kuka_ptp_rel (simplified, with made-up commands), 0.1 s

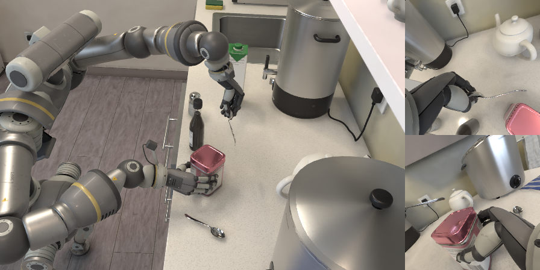R joints 116 82 -81 131 16 -41 154, 724 -246 69, 62 70 -34, 75 -67 0, 66, tips 13 1 104, 18 80 105, 3 80 106, -11 79 103, -23 76 91. L joints 153 -13 -86 34 89 -96 81, 790 -135 178, -23 -32 -92, -81 -46 36, 0, tips 16 -44 100, 18 -49 106, 3 -43 103, -11 -43 102, -24 -44 92. Torso joints 83. Camera 680 -1001 824, 4 77 -64, 100 -2 4

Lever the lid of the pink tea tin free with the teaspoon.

R: PTP_REL {A1 0.02, A2 -0.09, A3 0.00, A4 0.00, A5 0.02, A6 -0.11, A7 -0.04}
R: GRIP(51.0)
L: PTP_REL {A1 -1.69, A2 2.08, A3 -0.04, A4 1.04, A5 -0.67, A6 1.40, A7 -2.51}
